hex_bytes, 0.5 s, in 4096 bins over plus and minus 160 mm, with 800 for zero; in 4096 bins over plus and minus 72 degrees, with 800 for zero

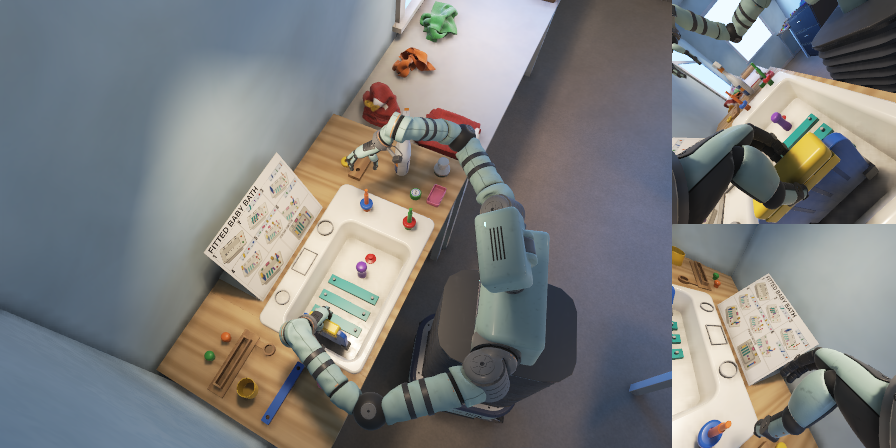R -7 1231 855, -6 100 -4, -100 -5 4, 60, tips 12 3 105, 18 76 106, 3 76 106. L -150 1442 407, 2 100 -1, -49 0 -87, 33, tips 13 -14 105, 19 -59 105, 4 -59 105. Base. Camera 1597, -7 88 47, 100 8 0

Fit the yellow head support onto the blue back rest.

61788F9F077A837A2640A80080080080080080080080080080B7E971D80080080053A8008847FA7F074A80380076D803800800800
